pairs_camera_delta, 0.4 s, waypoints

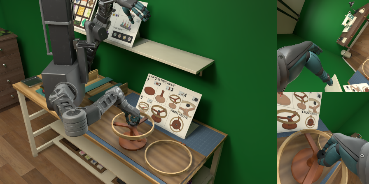R -32 182 1545, -2 86 51, 99 9 -11, 17, tips 15 25 124, 14 69 125, 6 45 63, -10 43 55. L 1 -354 1307, 54 72 43, -53 -10 84, 96, tips 15 12 123, 21 -106 124, 4 -106 125, -13 -107 122. Base. Camera 1098, 3 -86 -51

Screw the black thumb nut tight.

R: position x=+1 y=-1 z=+1 rotation rx=-1.4 ry=+41.1 rz=+24.2 grip=-15 thumb thumb_x=+4 thumb_y=+20 thumb_z=-5 index index_x=+3 index_y=-18 index_z=-5 middle middle_x=+0 middle_y=+0 middle_z=+1 ring ring_x=+0 ring_y=+0 ring_z=+0 | L: position x=+0 y=+0 z=+0 | base forward=+0 left=+0 turn_left=+0.0
